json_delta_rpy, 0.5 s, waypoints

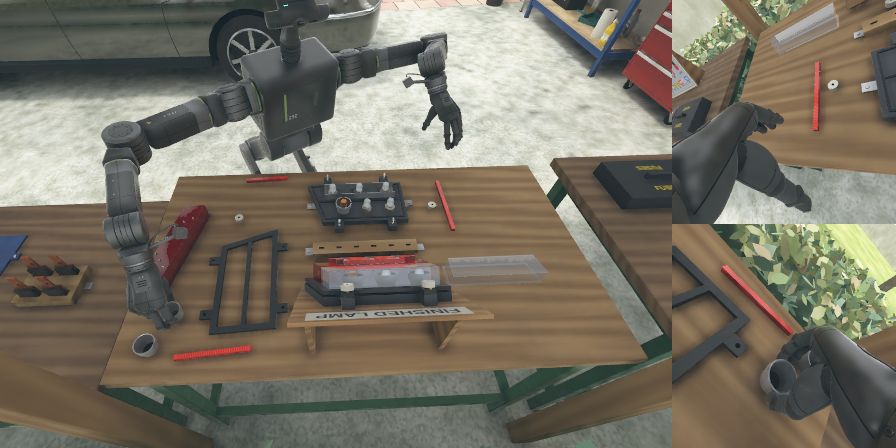R 537 -617 37, 0 1 -100, 96 -26 0, 41, tips 15 20 124, 24 76 125, 6 76 125, -10 40 61, -21 39 55. L 463 299 137, 0 0 -100, -100 1 0, 96, tips 15 12 123, 21 -106 124, 4 -106 125, -13 -107 122, -28 -104 102. Base. Camera 1043 -457 783, -54 34 -77, 54 84 -1

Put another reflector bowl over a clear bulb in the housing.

{"right": {"position": {"x": 1.2, "y": 78.3, "z": 54.9}, "rotation": {"roll": 0.0, "pitch": -0.1, "yaw": 0.0}, "grip": 0.27, "thumb": {"thumb_x": 1.0, "thumb_y": 13.2, "thumb_z": -2.2}, "index": {"index_x": -0.8, "index_y": -7.0, "index_z": -0.9}, "middle": {"middle_x": -0.1, "middle_y": -6.4, "middle_z": -1.2}, "ring": {"ring_x": 0.1, "ring_y": 1.6, "ring_z": -4.9}, "little": {"little_x": -0.2, "little_y": 0.5, "little_z": -2.9}}, "left": {"rotation": {"roll": -0.1, "pitch": 0.0, "yaw": 0.0}}, "base": {"forward": 0.1, "left": 0.1, "turn_left": 0.0}}
